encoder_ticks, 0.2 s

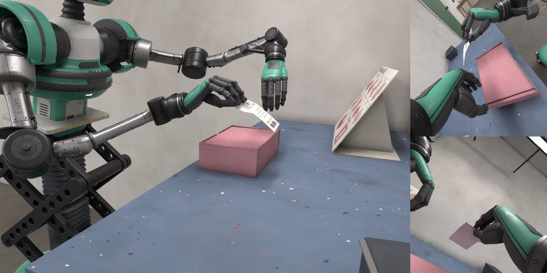R joints 36 24 -51 111 -65 -54 83, 602 -37 971, 95 2 -32, 32 0 95, 0, tips 16 44 124, 21 54 125, 4 53 125, -12 48 120, -28 51 110. L joints 84 28 -49 56 90 -90 -64, 640 170 935, 5 3 -100, -9 100 2, 45, tips 15 -16 125, 21 -76 126, 4 -75 125, -13 -73 121, -28 -78 109. Torso joints 195. Base. Camera 802 -819 1089, -34 91 -25, 94 35 1
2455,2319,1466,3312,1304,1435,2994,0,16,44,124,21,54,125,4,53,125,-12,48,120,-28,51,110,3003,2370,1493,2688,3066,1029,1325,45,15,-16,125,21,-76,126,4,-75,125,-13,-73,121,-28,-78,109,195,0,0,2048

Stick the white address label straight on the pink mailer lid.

2434,2244,1399,3330,1237,1337,2932,0,17,62,116,20,42,120,4,47,121,-12,49,120,-28,51,110,3027,2352,1496,2612,3093,969,1249,26,15,-25,125,21,-63,126,4,-63,125,-13,-63,121,-28,-66,109,195,0,0,2048
